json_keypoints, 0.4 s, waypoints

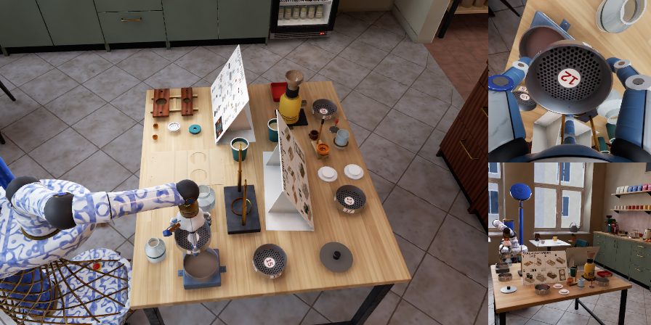R 569 -182 936, 0 2 -100, 0 100 2, 118, tips 0 -69 148, 58 33 147, -58 33 147. Base. Camera 568 -867 2106, 16 63 -76, 98 -21 2
{"arm": {"points": [568.6, -183.7, 1055.7, 568.7, -250.8, 934.5, 568.3, -112.5, 936.8], "thumb": [0.0, -68.6, 147.9], "index": [58.1, 32.9, 146.9], "middle": [-57.5, 32.6, 147.2]}, "base": [0.0, 0.0, 0.000]}

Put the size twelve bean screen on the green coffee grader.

{"arm": {"points": [592.7, -230.0, 1009.7, 592.8, -291.6, 889.7, 592.8, -168.3, 889.7], "thumb": [0.0, -44.6, 148.9], "index": [23.6, 11.5, 144.9], "middle": [-24.5, 12.6, 145.2]}}
